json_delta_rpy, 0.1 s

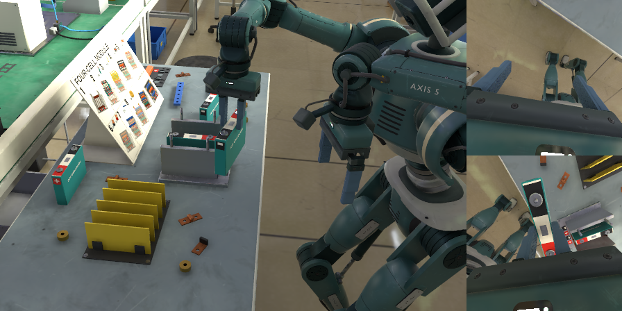R 468 -22 285, 0 1 -100, 88 -47 -1, 27. L 329 257 330, 0 0 -100, 0 -100 0, 110. Base. Camera 638 881 824, -16 -81 -57, -99 17 4

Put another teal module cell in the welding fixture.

{"right": {"position": {"x": 4.7, "y": -26.7, "z": 2.4}, "rotation": {"roll": 0.0, "pitch": 0.2, "yaw": -6.9}, "grip": 0.00}}
